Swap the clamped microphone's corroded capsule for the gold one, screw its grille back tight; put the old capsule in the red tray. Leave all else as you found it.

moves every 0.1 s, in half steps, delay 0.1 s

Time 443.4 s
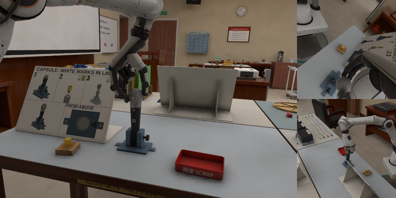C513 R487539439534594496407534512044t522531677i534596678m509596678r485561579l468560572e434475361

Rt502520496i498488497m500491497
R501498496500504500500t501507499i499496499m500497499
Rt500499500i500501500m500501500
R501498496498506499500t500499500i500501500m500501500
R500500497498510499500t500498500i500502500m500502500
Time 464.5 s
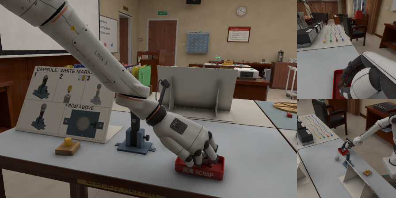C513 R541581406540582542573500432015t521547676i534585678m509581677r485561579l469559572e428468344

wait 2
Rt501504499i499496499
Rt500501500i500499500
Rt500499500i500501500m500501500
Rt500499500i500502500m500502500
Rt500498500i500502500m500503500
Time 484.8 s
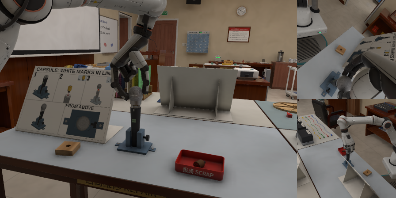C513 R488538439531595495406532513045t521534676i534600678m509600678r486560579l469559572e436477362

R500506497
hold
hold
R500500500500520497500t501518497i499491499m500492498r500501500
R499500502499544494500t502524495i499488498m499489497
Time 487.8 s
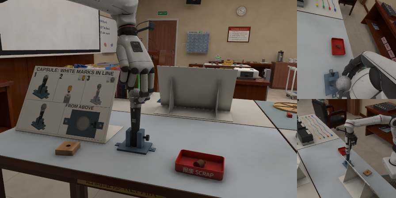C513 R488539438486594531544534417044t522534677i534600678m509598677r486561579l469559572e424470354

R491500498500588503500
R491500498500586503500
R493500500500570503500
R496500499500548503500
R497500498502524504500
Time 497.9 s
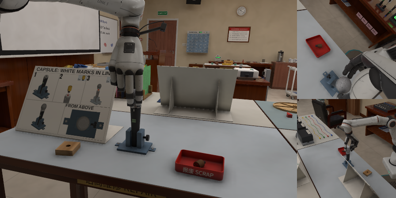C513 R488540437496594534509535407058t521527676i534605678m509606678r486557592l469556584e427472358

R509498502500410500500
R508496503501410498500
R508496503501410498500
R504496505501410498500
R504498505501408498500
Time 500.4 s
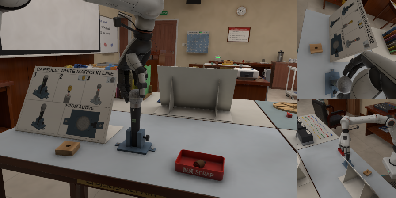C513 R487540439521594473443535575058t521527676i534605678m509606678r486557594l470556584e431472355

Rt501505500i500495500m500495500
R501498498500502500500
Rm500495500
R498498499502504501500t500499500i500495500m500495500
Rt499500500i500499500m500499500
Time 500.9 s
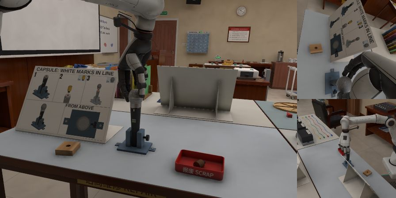C513 R487539439521594473444535575050t521530676i534601678m509601678r486557594l470556584e432472355

R500498497500502500500t501511498i499496499m500496498r500500497l500500498
R500498497500504500500t502521496i499493498m500493497r500500496l500500496
R501498498500508500500t503525494i499490497m500489496r500500496l501500496
R500498500500520500500i499490498r500500496l501501496
R502498501501536498500t502524495i498489498m499488497r500500496l501501496
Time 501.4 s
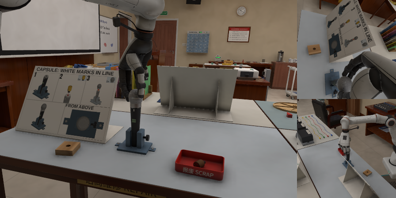C513 R487539439519594471449534579046t522532676i534599677m509600677r486557590l470556581e432472355

R504498501501556498500r500501496
R507500500501574498500r500501496l500501497
R508500499501584498500r500501496l500501497
R510500497501586498500
R509500494500588497500r500501496l500501497
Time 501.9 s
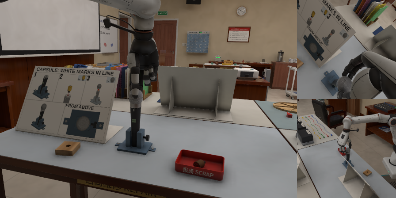C513 R488539439500594465497535594045t522533676i533599678m508599678r486558584l470557576e428470351

R508500493501584496500
R509500492501584496500
R507500490500588497500r499502498l500501499
R506500489500586497500
R504500488500588497500
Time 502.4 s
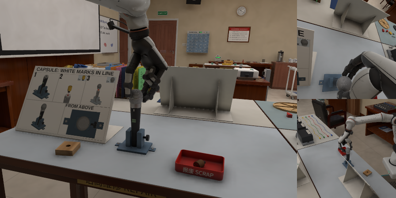C513 R488539439473594479573534560045t523533676i534599678m508599678r486560580l469559572e423468347

R504500488498590499500
R502500487498590499500t499523494i499488497r500501500
R501500486497592498500
R498500486496590499500
R497500488497590500500
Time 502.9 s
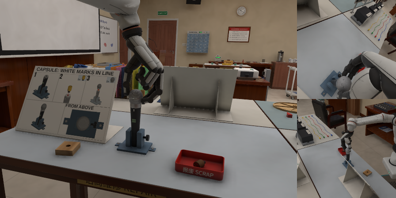C513 R489539438467594507593534484045t523533676i534599678m508598678r486561580l469559572e421467347

R497500488497590500500
R494500488499592502500
R493500490499590502500
R490500490498590503500
R490500493498590503500t499525494i498491498m501491497
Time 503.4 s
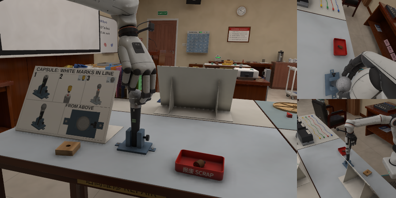C513 R488540437484594531548535420045t522532676i534597677m508598678r486561580l469559572e424469353

R489500494498592503500
R488500496500590503500
R487500498500592503500
R487500500500590503500
R489500502502590504500
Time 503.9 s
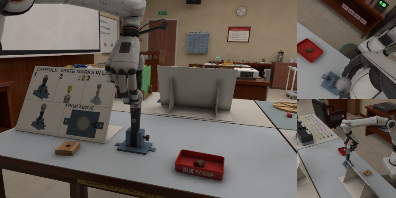C513 R488540437513594532469535411044t520532676i534597677m509598678r486561580l469559572e429473360

R489500504502590504500t503525494
R489500504502584504500
R492500504503570502500
R493500502503548502500
R494500501503524502500t505525494
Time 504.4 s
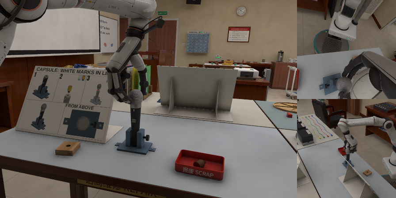C513 R487540438532594514417535457044t519532676i534597677m509598678r486561580l469559572e433476363

R496500499503506502500
hold
hold
R496500499502498501500t503517497i499495499m499494498
R497500498502496501500t501504500i500499500m500498500
Rt500499500i500501500m500501500
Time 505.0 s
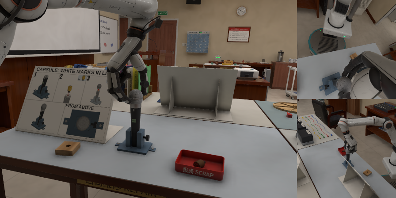C513 R487540438532594513414535463045t520532676i534597677m509598678r486561580l469559572e434476363

R498500499502494501500t500499500i500502500m501502500
R498500499502490501500t500499500i500503500m500503500
R498500499500484500500t500499500i500503500m500503500
R500500497500468500500t500497499i500505500m500505500r500499502l500499502
R502500494499450502500t501497499i500505500r500498506l501496504
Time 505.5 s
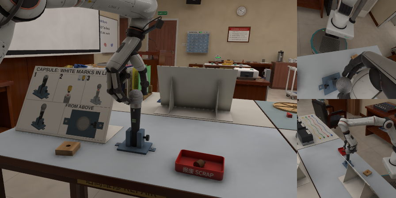C513 R487540438531594516417535456051t520528677i534600678m509601678r486561580l469559572e433476362

R503498492499430502500t501499500m500503500r500498505l500498506
R506498492500412500500r500498509l502497506
R508496493500404500500l501499508
R509496494498404499500t501501500i500501500r500499507
R510498497498406499500r500500503l500500503
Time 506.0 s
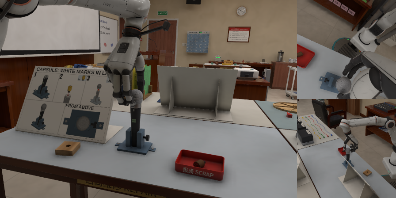C513 R487540437513594533464535414058t521526677i534605678m509605678r486558590l470555581e430474361

R508498499498404499500r500500502l500500501
R508498499498406499500r500500501
R509496502498406499500
R509496502498406499500
R508496503501406498500
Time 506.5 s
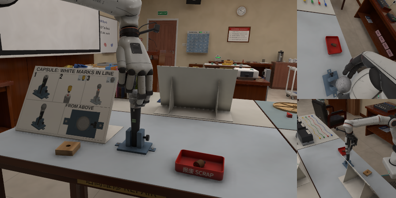C513 R488540437482594530546535418057t521527676i534606678m509605678r486557593l469555584e425471355

R506496505501408498500
R505496506501406498500
R502496507501404498500
R501496508503404500500
R500496507503406500500
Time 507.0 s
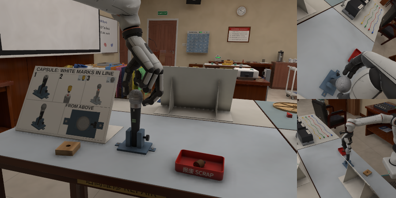C513 R489540438465594504592535485057t521527676i534606678m509605678r486557593l469555584e423468349

R500498507503408500500
R497496508504410501500
R495496506504414501500
R494496505504414501500
R494498505504414501500
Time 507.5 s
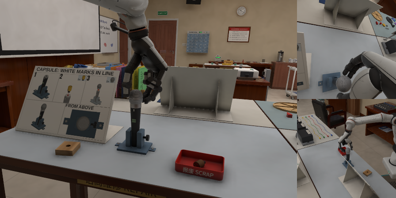C513 R489540439474593476571536561057t521527676i534606678m509605678r486557593l469555584e423468347

R492498504504416501500
R490498503502416501500
R492496501502414501500
R491498498500416503500
R491498496500414503500
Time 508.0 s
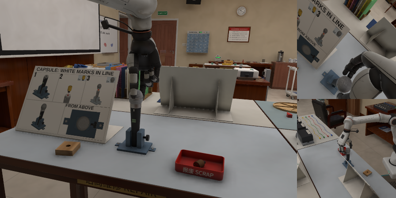C513 R488540439500594465504535594057t521527676i534606678m509605678r486557593l469555584e427469350

R491498496500414503500
R492496497500418503500
R492498497499428504500
R494498495499446504500
R498498496498470503500
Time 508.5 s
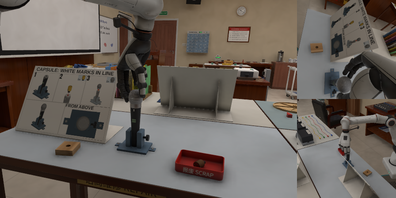C513 R487540439524594475438534570057t521527676i534606678m509605678r486557593l469555584e432472355

R500498497
hold
hold
R500498497500502500500t500502500i500498500m500497500
Rt500505500i500496500m500495500
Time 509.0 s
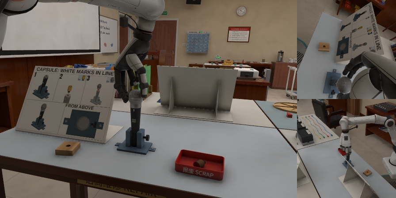C513 R487540439526594478428534561057t521527676i534606678m509605678r486557593l469555584e433473357

R500498497500502500500
R500498497500504500500t500504500i500496500m500495500
Rt500498500i500496500m500495500
R498500499500502500500t500498500m499500500
R501500498500504500500i500496501m500501500
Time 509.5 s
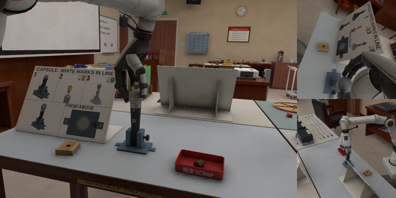C513 R487540439526594477430534562049t521530677i534600678m509600678r486557593l469555584e433473357

R501498498500510500500
R503498500501526498500t500502500i500501500m500499500
R504498501501546498500t501516498i499494498m500492498r500500498l501501499
R507500500501564498500t503530493i498487496m499485495r500500496l501501496
R507498500501580498500t504538489i497482495m499481493r500500496
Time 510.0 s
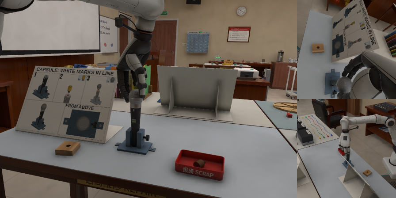C513 R487540439521594472444535575047t521530676i534598678m509600678r486557593l470555584e432473356

R508498499501586498500r500500496l501501496
R510498497502588497500t503537489i497480495m500481494r500500496l501501497
R508500496502586497500r500501496l501501497
R509500494502586497500r500501496l500501497
R509500492501586496500
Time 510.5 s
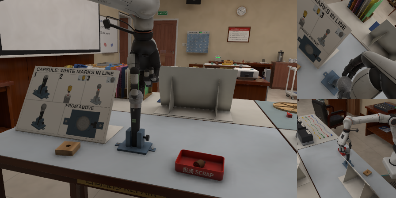C513 R488540439494594466514535593044t521533676i534598678m509598678r486558586l470557578e427469350

R507500490501586496500m499481493r499501496l500501497
R507500490500584497500
R506500489498584496500r499501497l500501497
R505500486497588498500
R504500485498588499500r500502498l500501498
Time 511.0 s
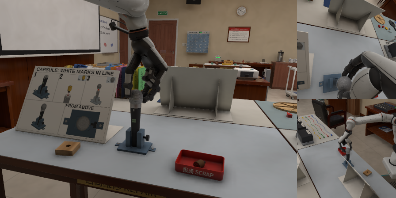C513 R489540439471594482577534553043t521533676i534597678m508598678r486559582l469559574e423467346

R501500486498588499500
R501500486497590498500
R498500486496592499500
R495500486497592500500
R495500486497588500500
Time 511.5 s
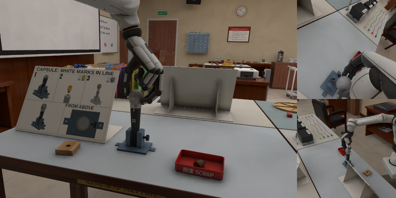C513 R489540438467594510591534476043t523533676i534597678m508597678r486560580l469560572e422468348

R494500488497588500500t500537489r500501499
R493500490497590500500
R490500490498592503500
R489500492498592503500
R489500494498588503500
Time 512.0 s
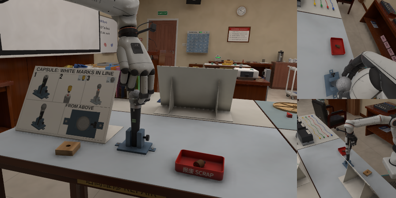C513 R488540437487594532541535416043t522532676i534597678m508597678r486561579l469560572e425470354

R488500496499586502500
R488500496500576503500
R490500497499564504500
R491500498499550504500
R490500500500538503500
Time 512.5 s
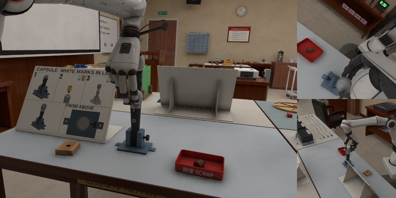C513 R488540437512594533473535410043t519532676i534595678m508597678r486561579l469560572e429474360

R490500500500530503500t506538488i498484495
R493500500502520504500
hold
R493500500500502503500
Rt509539489
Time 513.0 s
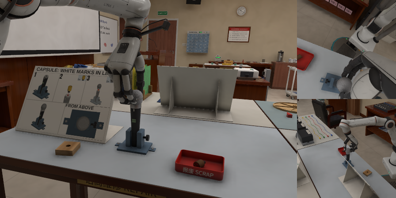C513 R488540437519594529452535419042t516532676i534594677m509597678r486561579l469560572e431475362

hold
R493500500500506503500
R493498500500514503500t510539488
R492498501500520503500
R492498501502522501500
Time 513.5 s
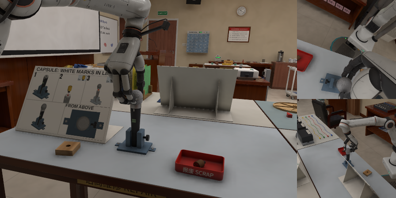C513 R488540437520594528448534422043t517532676i534594677m509597678r486561579l469560572e431475362

R492498501503518502500
R494498501502510504500
Rt512539488
hold
hold
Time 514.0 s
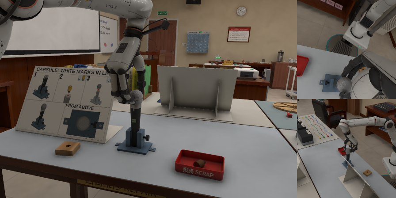C513 R488540437523594526440535428042t516532676i535594677m509597678r486561579l469560572e432475362

Rt507520496i498492498m500491497
Rt499500500i500499500m500499500
Rt500499500i500501500m500501500
R494500501500500503500t500499500i500502500m500502500
Rt500499500i500502500m500503500
R497496500502500501500t500499500i500503500m500503500
R498478499t502494500i499510500m500508500r500498505l501498505
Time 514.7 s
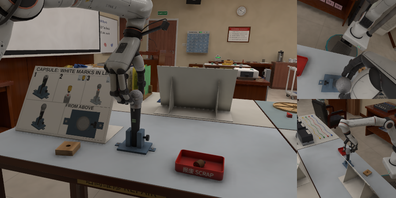C513 R487540437522594526439534428049t516528676i535597678m509600678r486561579l469560572e432476363

R500454497t504490500i499517500m500512500l500498504
R495436494497494498500t504491500i499514500r500497510l501497508
R491432488490486493500t503496500i499507500m500506500l500499505
R483442482484470485500r500500505l500500505
R476458475476456479500r500500503l500500502
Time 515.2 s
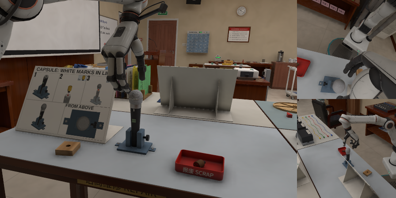C513 R486526436524594524447533422073t520519676i534614678m509613678r486558589l469556580e431476363

R468464466473446472500r500500503l501500502
R467466460475442466500l501500502
R467466458480440463500r500499502l501500502
R468466456483440462500l500499502
R468468456489442462500
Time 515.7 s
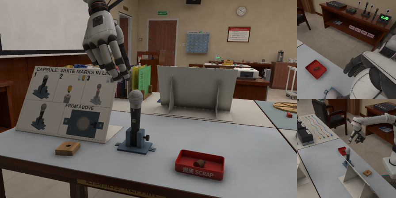C513 R479517426539589523503523403073t521520676i533614678m509613678r486557593l470556583e416468351

R471470458495444464500l500499501
R478478466499456472500
R486484475499470482500l501500500
R492492487499484492500
hold
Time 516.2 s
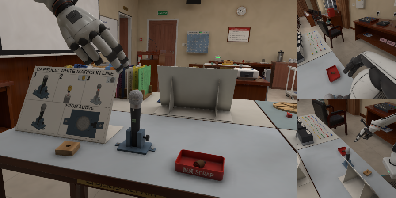C513 R473510419549578539546514413073t521520676i533614678m509613678r486557594l470555585e406464321

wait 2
R501500498
hold
R501500498
R504500498
hold
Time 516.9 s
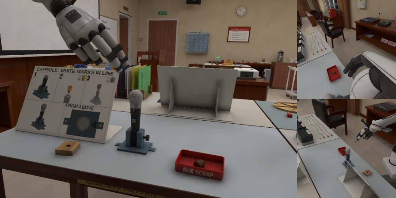C513 R473510419549578539547514413073t521520676i533614678m509613678r486557594l470555584e406464320

R501500498
hold
hold
hold
hold
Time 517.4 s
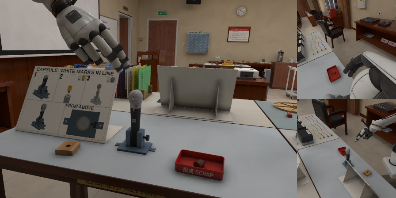C513 R474511419549578539547514413073t521520676i533614678m509613678r486557594l470555584e406464320

hold
hold
hold
hold
hold
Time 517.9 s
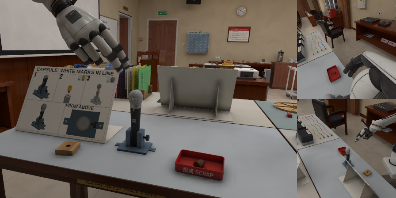C513 R474511419549578539547514413073t521520676i533614678m509613678r486557594l470555584e406464320

done
